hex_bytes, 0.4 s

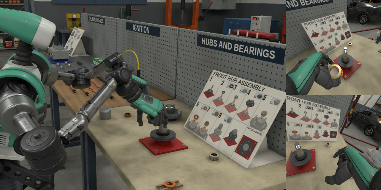R 40 414 1049, 5 94 34, 99 0 -15, 46, tips 15 5 125, 15 88 126, 6 44 74, -10 40 66, -22 39 60. L -6 420 1293, 6 89 -45, -99 0 -13, 33, tips 14 -13 125, 13 -77 125, 7 -45 63, -10 -42 56, -22 -42 51. Base. Camera 572, 0 28 96, 100 -1 0

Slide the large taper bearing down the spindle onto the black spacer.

800800800800800800861800800800800800800800800800800800800800800800B2C5717628867E7739D05800800800800800800800800800800800800800800800800800800
